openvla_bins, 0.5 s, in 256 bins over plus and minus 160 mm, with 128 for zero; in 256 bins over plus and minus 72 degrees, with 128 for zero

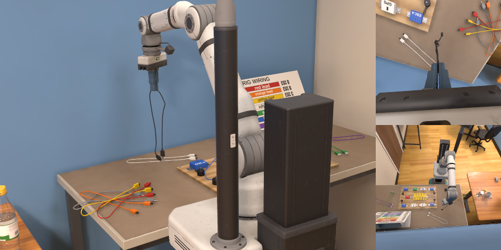R -123 -138 1882, 4 95 31, -57 28 -77, 3. Base. Camera 1576, -3 -96 -29

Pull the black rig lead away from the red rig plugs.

128 128 128 128 128 128 11 128 128 128
